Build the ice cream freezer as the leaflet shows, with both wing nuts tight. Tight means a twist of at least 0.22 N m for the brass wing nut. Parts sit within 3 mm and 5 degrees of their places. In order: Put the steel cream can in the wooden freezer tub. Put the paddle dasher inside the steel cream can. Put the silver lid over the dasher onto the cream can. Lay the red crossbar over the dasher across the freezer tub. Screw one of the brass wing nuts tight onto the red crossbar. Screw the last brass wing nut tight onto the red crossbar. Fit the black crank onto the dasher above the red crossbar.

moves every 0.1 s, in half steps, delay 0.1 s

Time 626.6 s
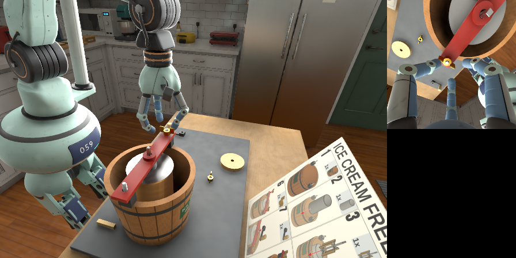C532 R482564361500600500402500519049t500467647i528516647m473516646e418454395

R480500477
R475500486t500501500
R472500494
R472500506t500504499
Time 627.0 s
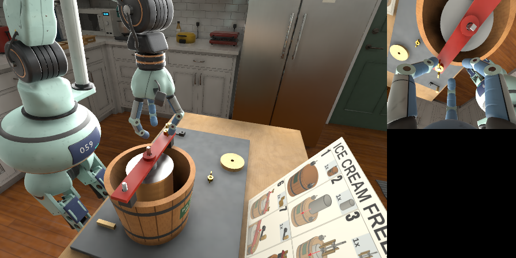C532 R478564357500600500402500519051t500463648i528516647m473516646e415453394

R473500513t500505499
R479500521t500506499
R486500525t500507499
R496500530t500507498
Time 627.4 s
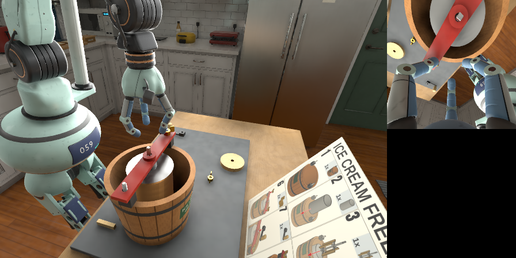C532 R473564360500600500402500519051t500464647i528516647m473516646e412452396

R504500530t500506498
R514500525
R523500520t500501500
R527500513t500499501
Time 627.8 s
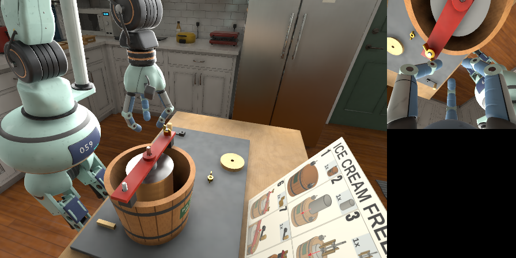C532 R475564366500600500402500519045t500473645i528516647m473516646e412452398

R528500503t500497501
R528502494t500495502
R525502486t500494502
R520500477t500493502
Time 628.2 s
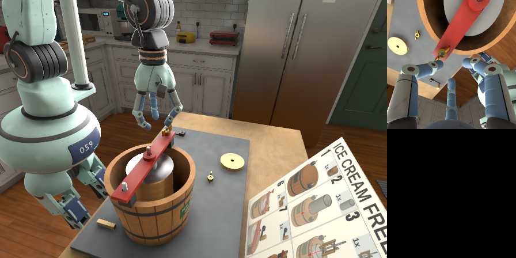C532 R479564366500600500402500519044t500474645i528516647m473516646e415453397

R511500472t500493502
R501502470t500494501
R492502472t500495501
R484500476
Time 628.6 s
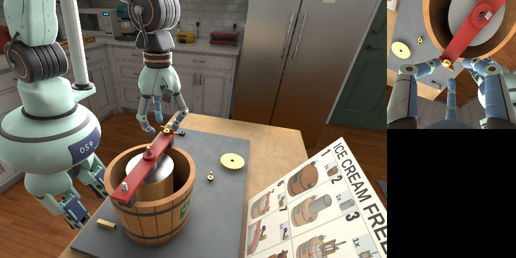C532 R482564361500600500402500519049t500466647i528516647m473516646e418454394

R480498483
R484486490t500502499
R499476499500494500500t500503499
R524482513500452500500t500505499
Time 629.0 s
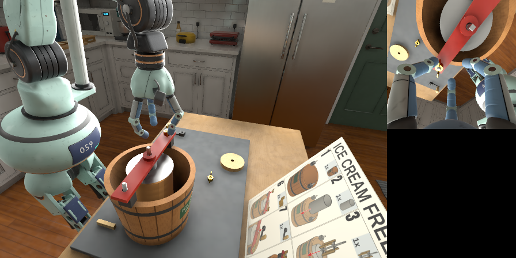C532 R479562357500600500402500519050t500464647i528516647m473516646e416453395

R545494523500416500500
R534502517500436500500
R514502506
hold
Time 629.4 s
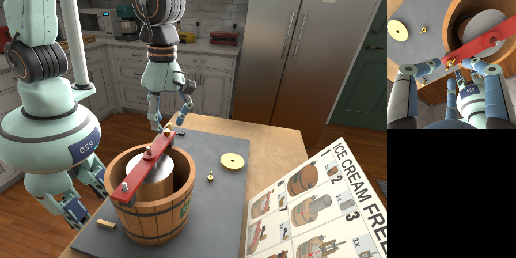C532 R485561361500600500403500477048t500468647i528516647m473516646e419455395

hold
R500500500500454500500t500506500i495497500m504497501
R500500500501406499500t500504499i496498499m503498499
R499500501501388499500t500514495i483490493m516491493
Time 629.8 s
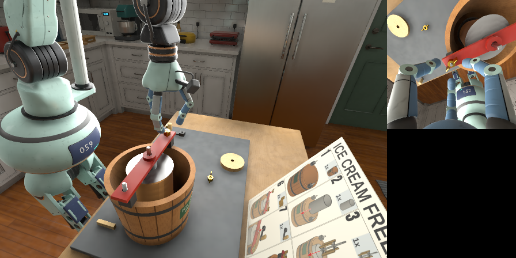C532 R485561361500600500407500464046t500469647i527516647m473516646e419455395

R499500501500386500500t500505500i496497500m504498500
R500500503500388500500
R500500503501386499500t500499503i502501504m498501504
R497500503501388499500t500502500i498499500m502499500
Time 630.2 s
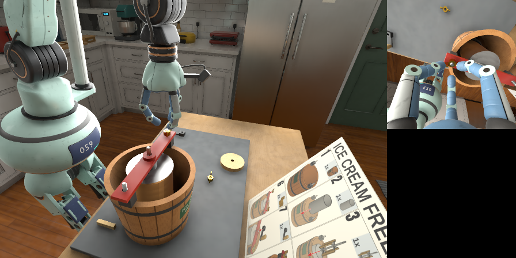C532 R485561361500600500475500403030t500477646i519511646m480512646e419455395

R496500501500386500500t500515494i481490491m518489491
R496500501500384500500t500501500i499499500m501499500
R496500501501386499500t500507497i491495496m508495496
R496500499501388499500t500493503i509505504m492505504
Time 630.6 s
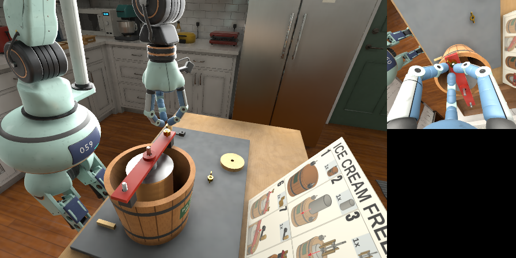C532 R485561361500600500548500412009t500486644i509506642m490506642e418454395

R494500497500388500500
R494500494500386500500
R496500493500386500500t500498501
R499500493500384500500
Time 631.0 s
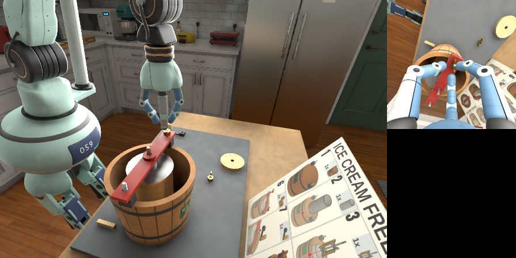C532 R483561361500600500599500488025t500479646i517510646m482510646e417454395

R500500492500388500500
R501500490501386499500
R503504492501396499500
R500516497500452500500
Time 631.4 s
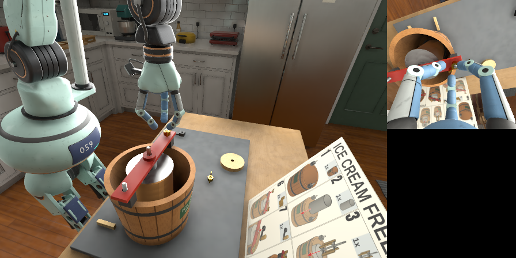C532 R483561359500600500575500566026t500479647i518510646m482511646e418455394

R499526501499516501500
R497522506499564501500
R496512507500592500500
R496504507500600500500
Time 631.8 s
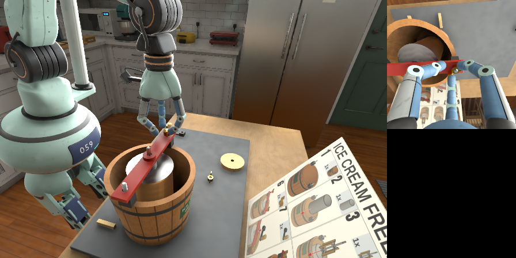C532 R483565359500600500586500551027t500479647i519510646m481512646e419455394

R497502508500602500500
R499500510500604500500m501498501
R501500510500602500500i499501501
R503500508499604501500m501497500
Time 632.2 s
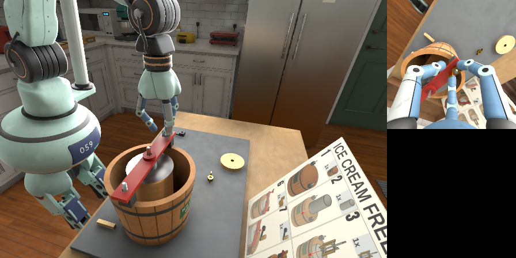C532 R483566361500600500597500477027t500479647i519510646m481512647e419455395

R504500507499600501500i499502501
R506500506500588500500m501495499
R506502503500576500500
R504502501500570500500i498505500m502493498
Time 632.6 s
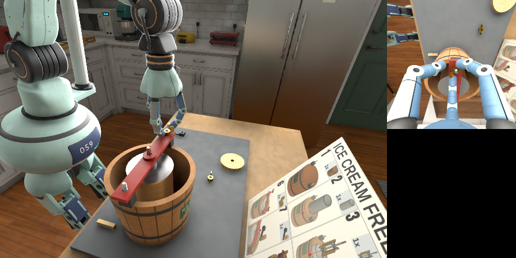C532 R484565363500600499560499420028t500479647i520508647m481513648e419455395

R504500501500568500500i497505500m502494498
R504500501500566500500i497506500
R504500501500566500500m502494498
R504500501500558500500i496508500
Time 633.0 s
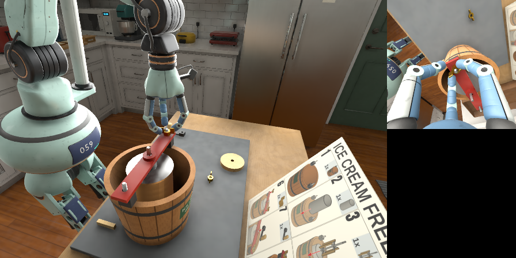C532 R485566363500600499514499401027t500479647i520507647m481513647e420455395

R503500500501548501500m503492497
R501500499501544501500i496509500m503490497
R503500497500542500500
R501500499500544500500m504488497
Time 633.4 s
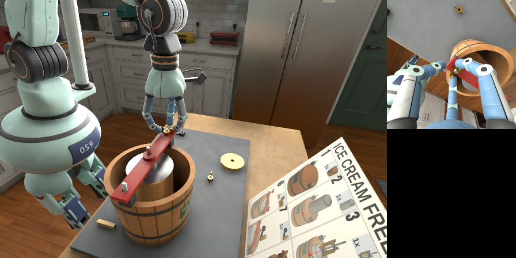C532 R486566363500600500479500402028t500479647i520505646m481516647e421456394

R501500499500540500500i497512500m504487496
R501500499500526500500i496514500m505486496
Rm505485496
Ri496517501m506484495
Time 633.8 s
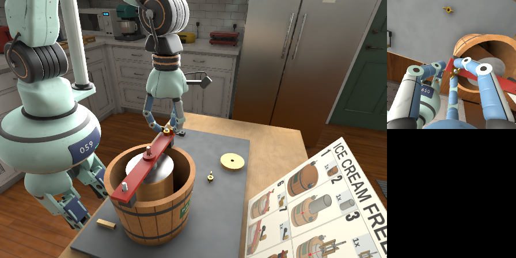C532 R487566363499600500458500409029t500479647i520502645m481517647e421456394

Ri496518501m506483495
R497498500500496497500t500494500i501522501m501485495
R494496500500456497500t500489500i507527501m495487496
R492490500500420500500i509528500m494488496
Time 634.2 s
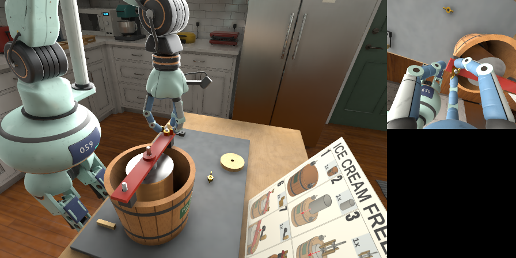C532 R486566363500600500460500408030t500478647i520504645m481517647e421456394

R494478500500438500500i508527499m493488496
R500468500500474500500m495493498
R511468503500486500500i500494501m497504502
R525472506500480500500i499485502m498510504
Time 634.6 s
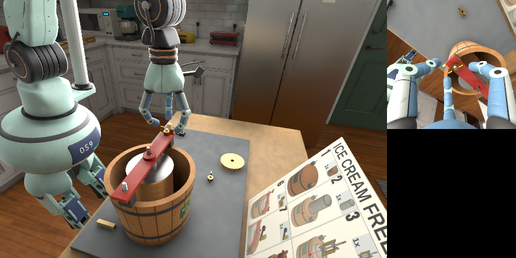C532 R486561363500600500501500400053t500468647i529533645m473504643e418454396

R549486510500466500500i498485501m500510503
R572506513500452500500i499491500m500507501
R583540516501440501500i499496500
R582572514500432500500m500502500
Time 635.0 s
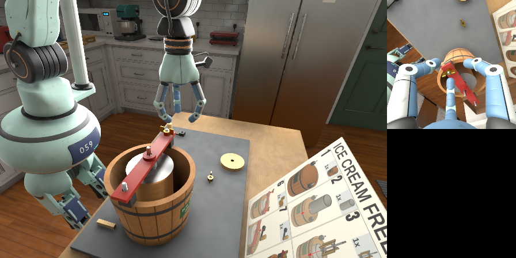C532 R498559365500600500530500405048t500468647i528517646m472515646e428460394

R568596511501426499500
R552608510501426499500
R540614509500426497500
R533618507500426497500
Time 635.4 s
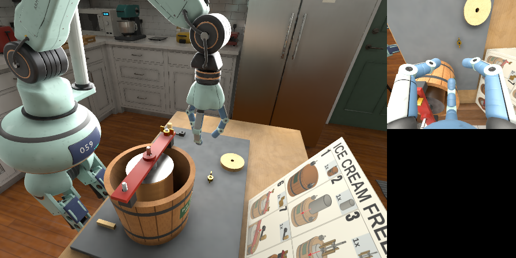C532 R510577368499600500570501429048t500468647i528516647m473516646e441469391

R523604506500436497500
R514586503500446497500
R507562501501462499500
R504542501500476500500
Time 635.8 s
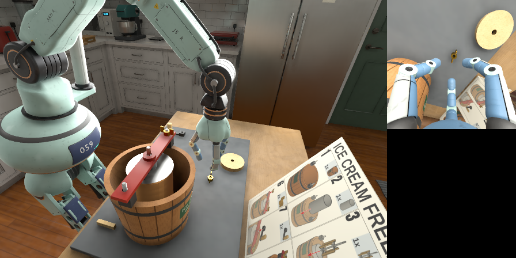C532 R516600369500600500596500471048t500468647i528516647m473516646e453482389

R503520500499488499500
hold
hold
hold
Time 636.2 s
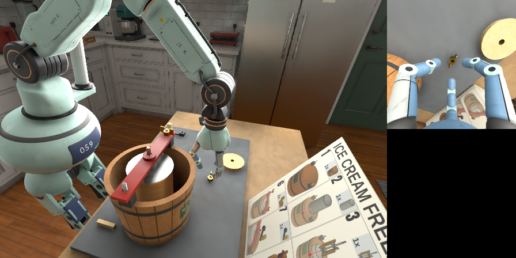C532 R517605369500600500598500482048t500468647i528516647m473516646e455485389

R501510499t500505500i496497500m504498500
R503522500500502500500
R504536501501504501500t500505500i496497500m504498500
R504544501t500505500i495497500m504498500
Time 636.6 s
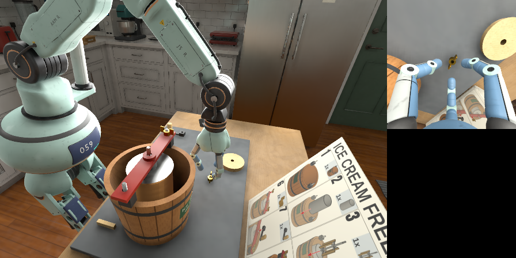C532 R517608369500600500598500481042t500471647i525515647m475515646e456487388

R503540500500502500500t500505500i495498500m504498500
R501530499t500505500i495498500m504498500
R500516500t500505500i495497500m504497500
Rt500505500i496497500m503497500
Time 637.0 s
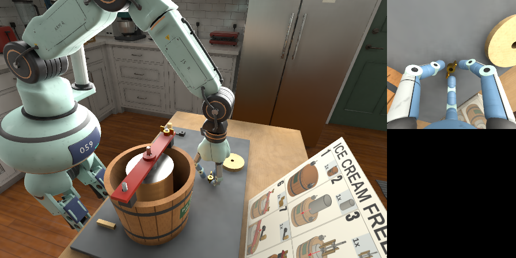C532 R518616369500600500598500480031t500477647i520512647m479513646e459492387

Rt500505500i496497500m504498500
Rt500505500i496497500m504498500
Rt500505500i496497500m504498500
Rt500505500i496497500m504498500
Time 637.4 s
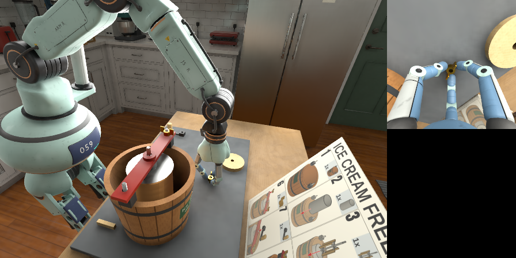C532 R518616369500600500598500480021t500483647i516509647m483510646e459492387

Rt500500499i498499500m504497500
Ri500500499m504497500
Rt500500499m505496499
Rt500501500i501500500m505497500
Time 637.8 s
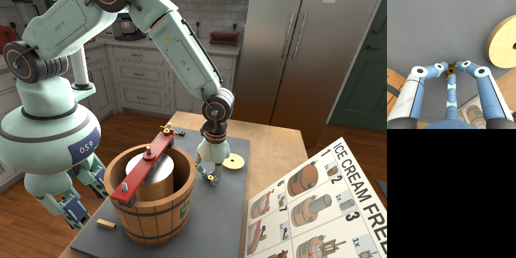C532 R518616369500600500598500480017t500483647i514508647m487508647e459492387

R499500501t500501500m505497500
R499486501t500504498i495497498m504497498
R499470501500496500500t500508496i489494495m507495495
R500444500500480500500i489494494
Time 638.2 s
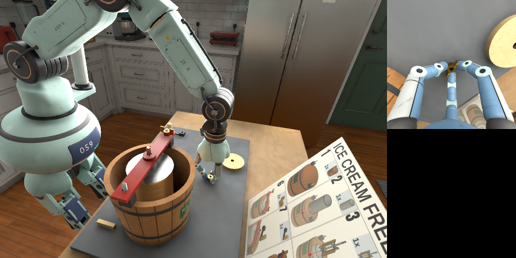C532 R518614369500600500598500480014t500484646i515508647m490506647e458490388

R497424497500462500500
R492400489501444499500i491494495m507497496
R483388477503430500500t500507497i491493495m508497496
R472388463501424501500t500508496i490492494m509496495
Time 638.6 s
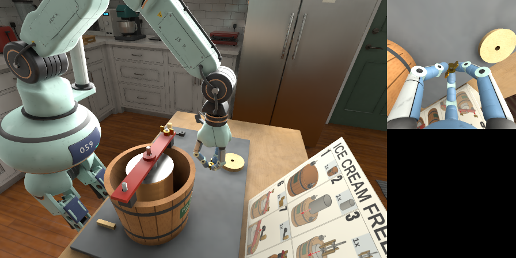C532 R516596368501600500599499513012t500484646i513508646m490506646e450479389

R460390452500420500500t500509495i489491493m510495494
R452402443500422500500t500510496i488491493m511495494
R448406436500422500500t500510496
R445414431500424500500
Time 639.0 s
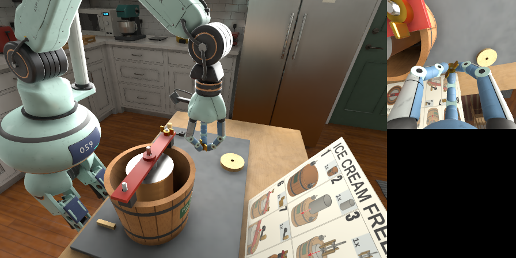C532 R507573356501600500575499566012t500485646i513508646m490505645e436467387

R441422426500424500500
R434434419499422501500
R428450414499422501500
R422474405500420500500
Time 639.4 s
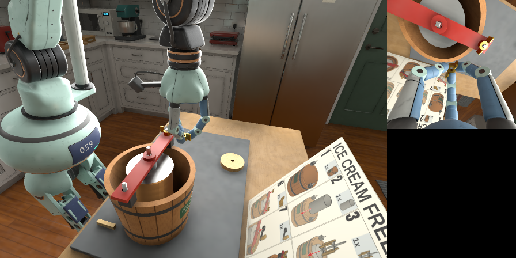C532 R493557340500600500527500596012t500485646i513508646m490506645e426461384

R422496405500422500500
R429512415500430500500
R442516431497440500500
R456514450497456500500i488490492m510496494
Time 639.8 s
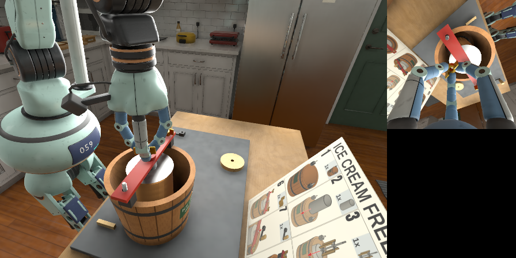C532 R479556323500600501479499598012t500485646i513508646m490506645e422461379

R473510470499472501500
R487506484
hold
hold
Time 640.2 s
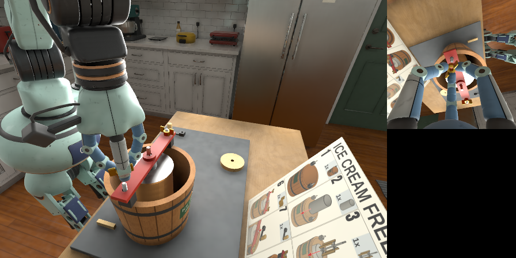C532 R472558315500600500456500590012t500485646i514507646m491506645e420462375

Rt501510495m509497496
R499502501497498500500
R500512503493490501500
R500520506487482504500
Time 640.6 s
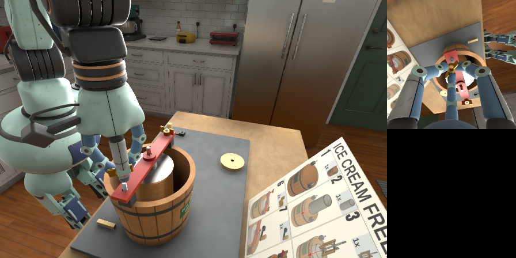C532 R472558315500600499455501589012t500485646i514507646m491506645e420461376

R500522506489484503500
R500520506493490501500
R500514503496496501500
R501506501
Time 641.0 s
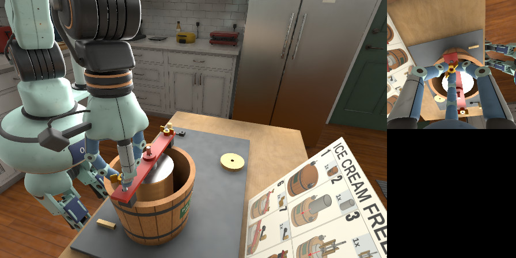C532 R472563316498600492446506584012t500485646i514507646m491506646e421461377

R501502501
R497502503
R494502500
R494502497
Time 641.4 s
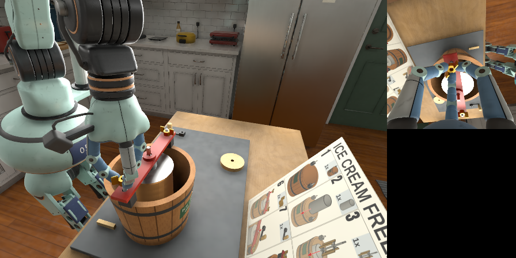C532 R472564316498600491446507584012t500485646i514507646m491506646e421461378

R499502496
R501502496t501510495m508496496
R503502497
R504502499
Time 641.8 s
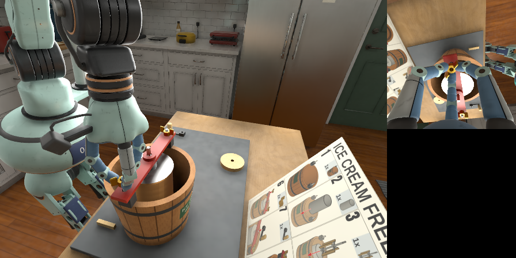C532 R472564315498600491446506584012t500485646i514507646m491506646e421461377

R501506501
R499508501
R499510501
R499510501500506500500
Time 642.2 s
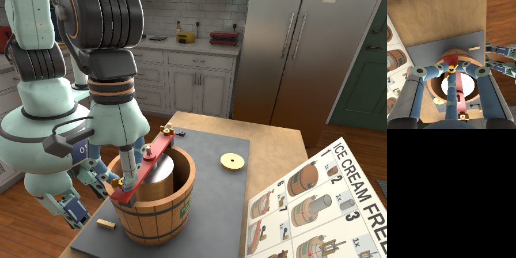C532 R472565315498600491446506584012t500485646i514508646m491506646e422462377

R500506500500546500500
R501502499501588501500
R503502497501606501500
R501502496500612500500t501510495i487491492m507496496
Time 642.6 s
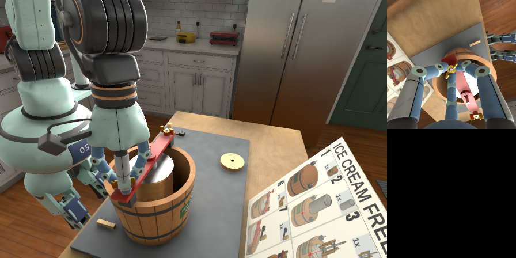C532 R472566315495600493476506597012t500485646i514507646m491506646e423463376

R500502494500612500500
R499502496501614501500
R499502496500612503500
R497502494500610503500
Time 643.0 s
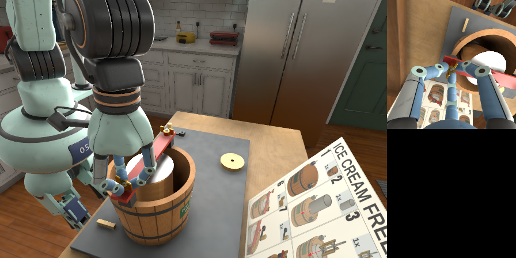C532 R472566314491600500565506576012t500485646i514507646m491506645e426466372

R496502496500612500500
R494502497500612500500t501510495i486491492m506495497
R494502497500612500500t501510495
R494502500500610500500t501510496i486491492
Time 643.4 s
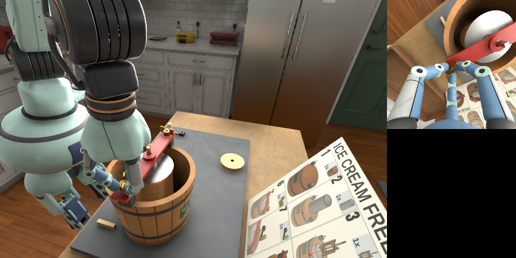C532 R472566314493600506599506513012t500485646i514507646m491507646e425467370

R494502500501612501500t501510496
R494502500501612501500t501510496
R493502501500612500500t501509495
R494502503500612500500t501509495
